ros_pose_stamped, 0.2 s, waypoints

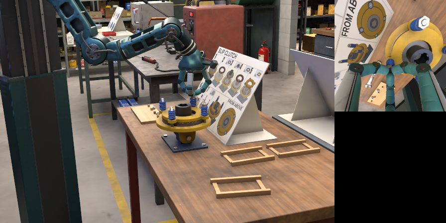R 420 339 148, 0 0 -100, -40 -92 0, 8, tips 0 -13 137, 11 6 137, -10 6 137. Base. Camera 1456 -641 529, -74 61 -29, 65 76 -4
pose: {position: {x: 0.4196, y: 0.3393, z: 0.1478}, orientation: {x: 0.979, y: -0.206, z: -0.002, w: 0.000}}
gripper: {position: 0.0081}
thumb: {thumb_x: 0.0000, thumb_y: -0.0125, thumb_z: 0.1367}
index: {index_x: 0.0108, index_y: 0.0062, index_z: 0.1369}
middle: {middle_x: -0.0104, middle_y: 0.0060, middle_z: 0.1370}
base: {forward: 0.0000, left: 0.0000, turn_left: 0.000}

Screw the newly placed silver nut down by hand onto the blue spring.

pose: {position: {x: 0.4200, y: 0.3403, z: 0.1508}, orientation: {x: 0.998, y: -0.065, z: 0.000, w: 0.000}}
gripper: {position: 0.0114}
thumb: {thumb_x: 0.0000, thumb_y: -0.0150, thumb_z: 0.1390}
index: {index_x: 0.0116, index_y: 0.0066, index_z: 0.1379}
middle: {middle_x: -0.0113, middle_y: 0.0070, middle_z: 0.1388}
